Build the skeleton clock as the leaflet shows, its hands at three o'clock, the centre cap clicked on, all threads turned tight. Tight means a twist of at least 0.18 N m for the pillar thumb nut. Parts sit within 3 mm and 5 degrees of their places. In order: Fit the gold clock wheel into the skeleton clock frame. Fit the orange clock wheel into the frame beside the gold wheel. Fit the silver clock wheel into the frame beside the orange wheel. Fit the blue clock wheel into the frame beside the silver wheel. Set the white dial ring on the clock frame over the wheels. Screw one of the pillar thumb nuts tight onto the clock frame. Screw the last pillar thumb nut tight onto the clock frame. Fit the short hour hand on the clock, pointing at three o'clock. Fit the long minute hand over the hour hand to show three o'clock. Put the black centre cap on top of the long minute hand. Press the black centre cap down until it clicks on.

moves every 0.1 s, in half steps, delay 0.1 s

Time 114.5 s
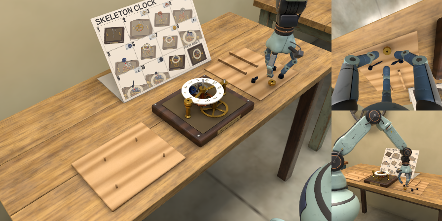C541 R590673499500600500401500513041t500471646i524514646m475514647e588548439

R498532498
R498536500
R498536500
R500534500
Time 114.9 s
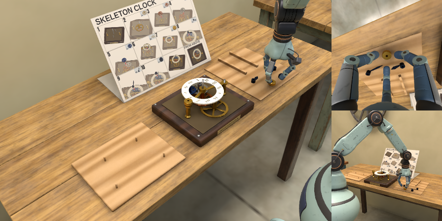C541 R590681499500600500401500513041t500471646i524514646m475514647e588552442

R500526500
R500516500
R500508500
R500504500
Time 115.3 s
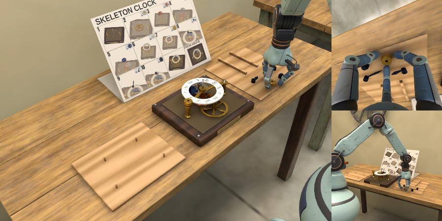C541 R590685499500600500401500513041t500471646i524514646m475514647e588555445

hold
Rt500505500i496497500m505498500
hold
Rt500505500m505498500
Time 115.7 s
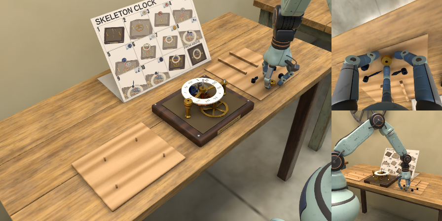C541 R590686499500600500401500513037t500474646i523513646m477513647e588555445

Rt500505500i496498500m504497500
Rt500505500i496498500m504497500
Rt500505500i496498500m504497500
Rt500505500i496498500m505497500
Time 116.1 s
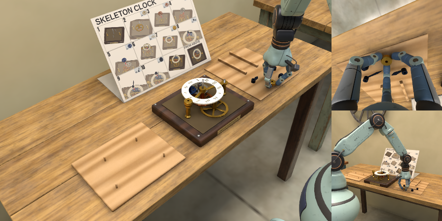C541 R590686499500600500401500513024t500481647i518510647m483510647e588555445

Rt500505500i496498500m505497500
Rt500503499i496498498m504498498
Rt500507496i490494494m510494494
Rt500512494i484491491m516491490
Rt500512493i484491491m517490490
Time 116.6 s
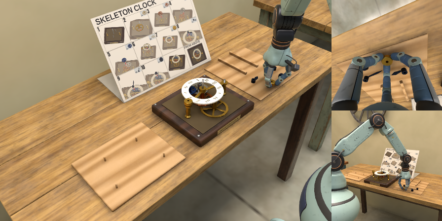C541 R590686499500600500401500513020t500483647i516509646m484509647e588555445

Rt500512494i485492492m516491491
hold
hold
R500490500
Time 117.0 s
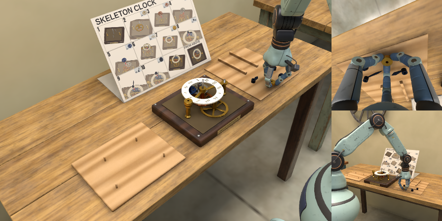C541 R590686499500600500401500513019t500483646i516509646m485509646e588555445

R500478500
R500462498
R498448498500498500500
R485444493500490500500
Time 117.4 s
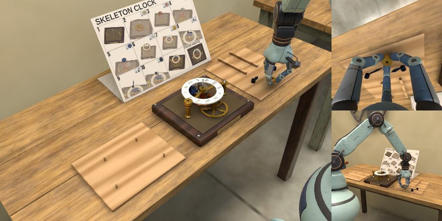C541 R590681499500600500401500513019t500483646i516509646m485509646e588552443

R470446487500482500500
R447452477500470500500
R429454467498456500500
R419462463500450500500
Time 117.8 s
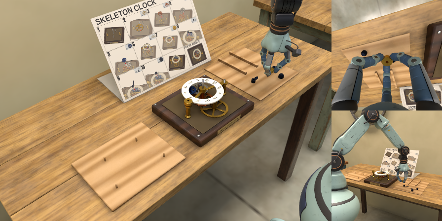C541 R583670496500600500400500500019t500483646i516509646m485509646e585545435

R415470463500450500500
R413474462500450500500
R414478460498448500500
R417484463498450500500
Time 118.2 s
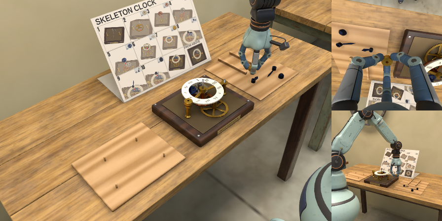C541 R563662487500600501410500457019t500483646i516509646m485509646e576539424

R427488467500456502500
R438494473500462502500
R451498477500470500500
R468504486500482500500
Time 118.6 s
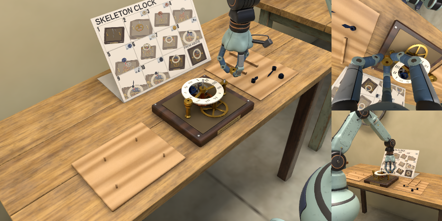C541 R549660481500600500425500433019t500483646i516509646m485509646e572539421

R483504493500490502500i484493492m516490491
R494504497
R498502498
hold
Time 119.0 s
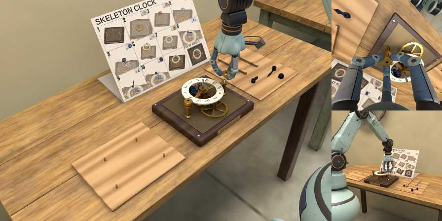C541 R544660479500600500432500426019t500483646i516509646m484509646e570539420

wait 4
R498502500
R498508502
R498510502
R498510500
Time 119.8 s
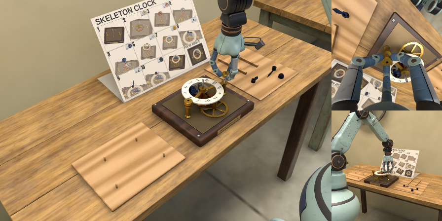C541 R544661479500600500432500426019t500483646i515509646m484509646e570539421

R498510500
R500512500
R500512500
R500512500
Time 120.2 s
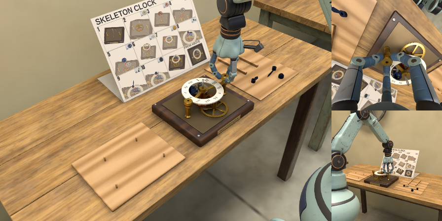C541 R544664479500600500432500426019t500483646i515509646m484509646e569541422

R500510500
hold
R500500500
hold
hold
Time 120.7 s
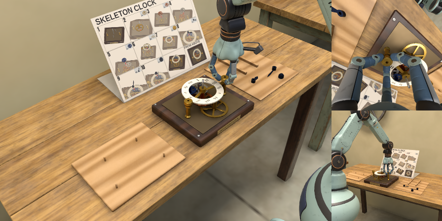C541 R543665479500600500432500427019t500483646i515509646m484509646e569541423

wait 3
R500500500500524500500m518490490
R500500500500552500500
R500500500500582500500
R500500500498604500500
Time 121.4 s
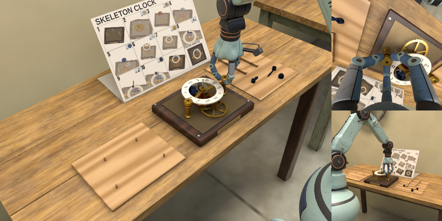C541 R543665479500600500419500441019t500483646i516509646m485509646e569541422

R500502500498616500500
R500502500500620500500
R500500500500620500500
R502500502500620500500
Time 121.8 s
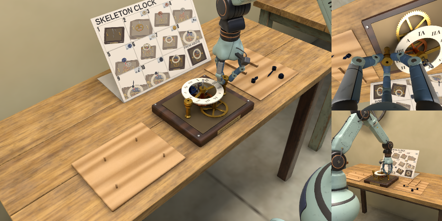C541 R543665478500600500402500519019t500483646i516509646m485509646e569541422

R502502502500618502500
R500502502500618502500i482493491m516489490
R502500502500620500500
R502500502498620500500
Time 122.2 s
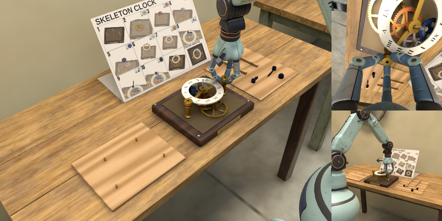C541 R543665478500600500454500589019t500483646i516508646m485509646e569541423

R502502502500620500500
R502502502500618500500
R502500500500618502500
R502500500500620500500
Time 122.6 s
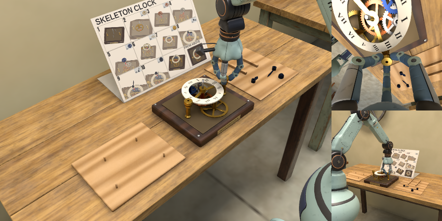C541 R543665478500600500550500587019t500483646i516508646m485508646e569541423

R502502502500622500500t500513494i482495491
R502502500500620500500
R502500500500618500500
R502502500500620500500
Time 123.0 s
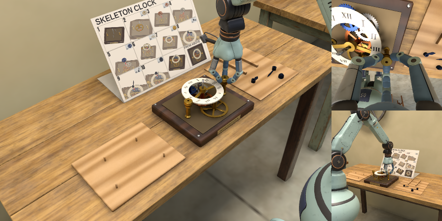C541 R543665479500600500599500515019t500482646i516508646m485508646e569541423

R502502500500620500500
R502500500500616500500
R502500500500596500500
R502502500500570500500t500510496i488496495m513492493
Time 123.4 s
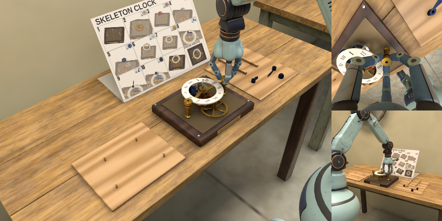C541 R543665479500600500581500441019t500483646i515509646m484508646e569541423

R502502500500536500500t500503499i496498499m505497498
R502500500500504500500t500499500i501500500m500501500
R500500500500474500500t500497500i503501500m498502500
R500500498500450500500t500496500i504502500m497502500
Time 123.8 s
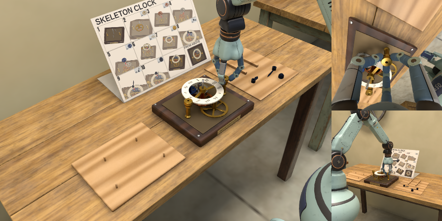C541 R543665479500600500559500419021t500481647i516509646m483508647e569541423

R500498498500420500500
R498496500500396500500i502501500
R498498500500384500500t500499500m499501500
R500500500500384500500t500499500i501501500
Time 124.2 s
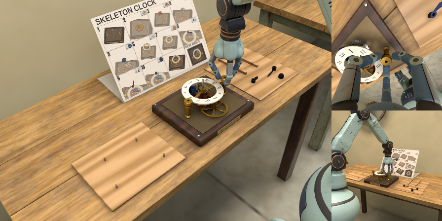C541 R543665479500600500593500464028t500478647i519511646m480510647e569541422

R500500500500380500500t500499500m499501500
R500500500502382500500t500499500
R500500500502382500500m500501500
R500500500500380498500i501500500
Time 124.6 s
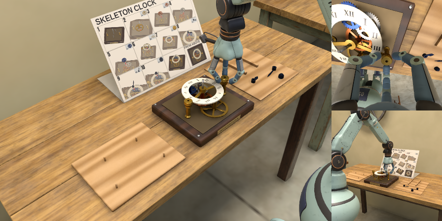C541 R543665478500600500587500550031t500477647i520512646m479511647e569541422

R500500500500382498500
R500500500500384500500
R500500500500380500500
R500500500500380500500
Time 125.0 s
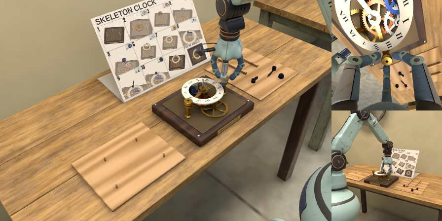C541 R543665478500600500515500599031t500476647i521512646m479512647e569541422

R500500500500382500500
R500500500500380500500
R500500500500380498500
R500500500500382498500
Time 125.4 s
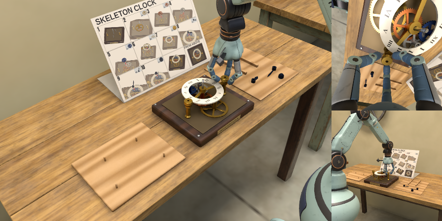C541 R543665478500600500432500573031t500476647i521512646m479512647e569541422

R500500500500380500500
R500500500500380500500
R500500500500380500500
R500500500500382500500
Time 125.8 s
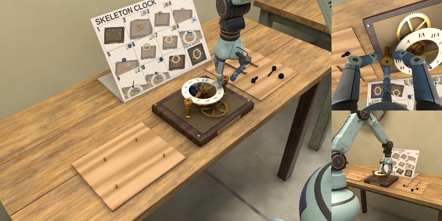C541 R543665478500600500400500492031t500476647i521512646m479512647e569541422

R500502500502382500500
R500502500502380500500
R500500500500380498500
R500500500500386498500t500505500i496498500m504497500
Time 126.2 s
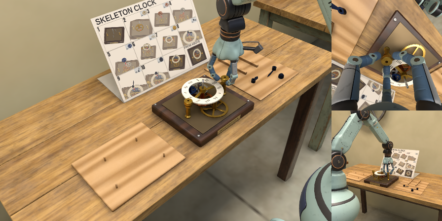C541 R543665478500600500454500411031t500476647i521512646m479512647e569541422

R500500500500404500500
R500500500500426500500t500505500m504498500
R500500500500460500500t500501500i496498500m505498500
R500500500500488500500t500499500m501500500
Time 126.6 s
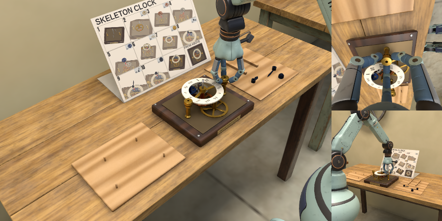C541 R543665479500600500513500401024t500480647i518510646m482510647e569541423

Rt500499500i499499501
Rt500506498i494497497m508496496
R500500500500504500500t500510496i490495495m512494494
R500500500500522500500t500508497i493496496m510495495
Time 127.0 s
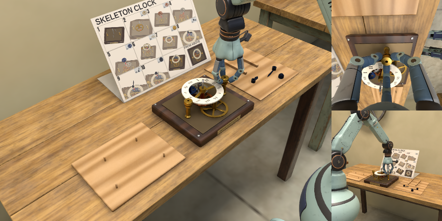C541 R543665479500600500519500402022t500481647i516509647m483509647e569541422

R500500500500546500500t500508497i491495495m511494495
R500500500500576500500t500509496i489494494m512493494
R500500498500600500500i488494494m513493494
R500500498500608500500t500510495i487494493m514492493
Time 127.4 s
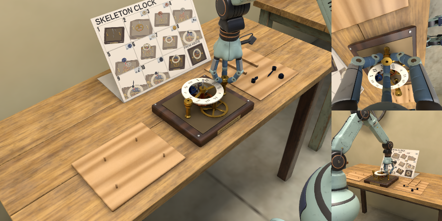C541 R543665479500600500484500401020t500482646i516509646m484509646e569541423

R502500500500610502500t500511495i485493492m515491492
R502500500500610502500t500513494i484492491m517491491
R500500498500610500500i483491491m518490490
R500500498498612500500
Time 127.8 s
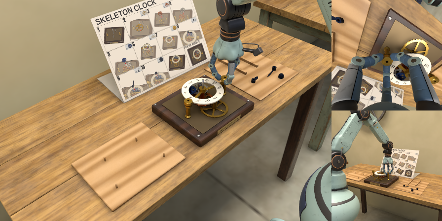C541 R543665479500600500417500444019t500483646i516509646m484509646e569541422

R500500500498610500500
R500500500500610500500
R500500498500610500500
R500500500500612502500
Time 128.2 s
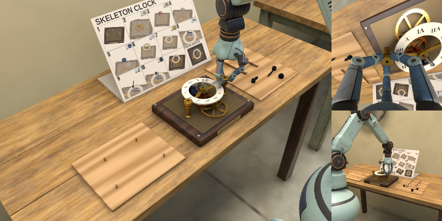C541 R543665479500600500403500524019t500483646i516508646m485509646e569541423

R500500500500612502500
R500500500500610500500
R500500500500610500500
R500500500500612500500
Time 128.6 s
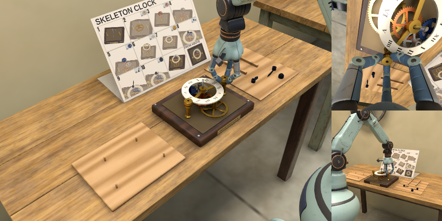C541 R543665479500600500462500593019t500483646i516508646m485509646e569541422

R500500500500612502500i482492490m517490490
R500500500500612502500
R500500500500608500500
R500500500500610500500
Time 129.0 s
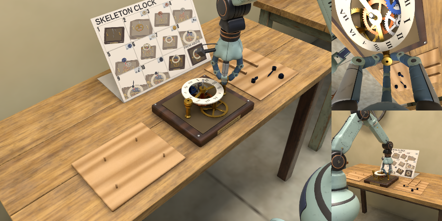C541 R543665478500600500534500594019t500483646i516508646m485508646e569541422

R500500502500610500500
R500500502500612500500
R500500500500612500500
R500500500500612502500
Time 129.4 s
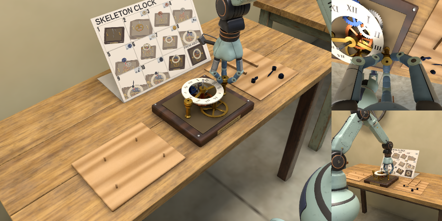C541 R543665478500600500592500538019t500483646i516508646m485508646e569541423

R502500500500610502500
R502500500500612500500
R500500500500610500500
R500500500500590500500
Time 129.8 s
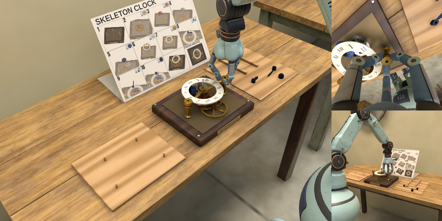C541 R543665478500600500585500448019t500483646i516508646m485508646e569541422

R502500500500564500500t500510495i487495493m513493493
R502500500500534500500t500504499i495498498m505498498
R502500500500504500500t500499500i501500500m499500500
R502500500500474500500t500497500i503501500m498501500
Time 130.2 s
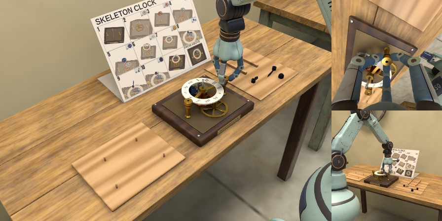C541 R543665479500600500559500419020t500482646i516509646m484508646e569541422

R500500500500450500500t500496500i504502500m497502500
R500500500500420500500
R500498500500394498500t500498500i502501500
R500498500500382498500t500499500i501501500m498501500
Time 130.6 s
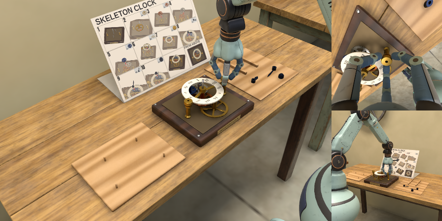C541 R543665479500600500584500445027t500478647i519510646m481510647e569541423

R500500500500380500500t500499500m499501500
R500502500500384500500t500499500m499501500
R500500500500382500500
R500500500500380500500
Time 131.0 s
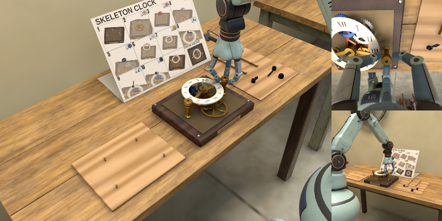C541 R543665479500600500591500541030t500477647i520511646m480511647e569541423

R500500500500380500500
R500500500500382500500
R500500500500382500500
R500500500500382500500
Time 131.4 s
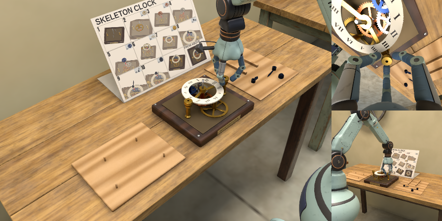C541 R543665479500600500535500594031t500477647i520511646m479511647e569541423

R500500500500380500500
R500500500502382500500
R500500500502380500500
R500500500500378498500
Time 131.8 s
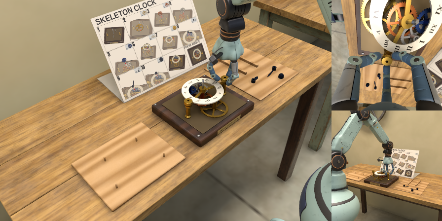C541 R543665479500600500450500587031t500477647i520511646m479511647e569541423

R500500500500382498500
R500500500500382500500
R500500500500380500500
R500500500500380500500
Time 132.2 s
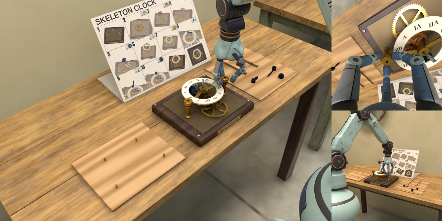C541 R543665479500600500401500514031t500477647i520511646m479511647e569541423

R500500500500382500500
R500500500502382500500
R500500500502382500500
R500500500500382498500
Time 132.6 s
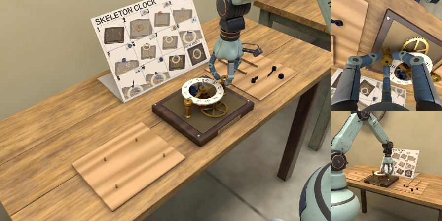C541 R543665479500600500428500431031t500477647i520511646m479511647e569541423

R500502500500384498500t500505500i497498501m505498500
R500502500500402500500
R500500500500428500500t500505500i496498500m505498500
R500500500502460500500t500505500i495497500
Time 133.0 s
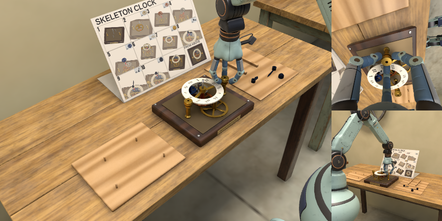C541 R543665479500600500502500400025t500480647i519510647m482510647e569541423

Rt500501500i495497500m500500499
R500500500500498500500t500503499i495497498m505497498
Rt500508496i490494494m512493494
Rt500511495i488493492m514492493
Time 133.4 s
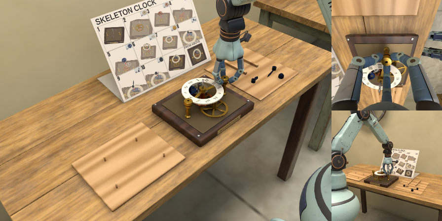C541 R543665479500600500520500402021t500482647i516509647m483510647e569541423

R498500500500504500500
R500498500500524500500
R500498500500548500500
R500500500500576500500
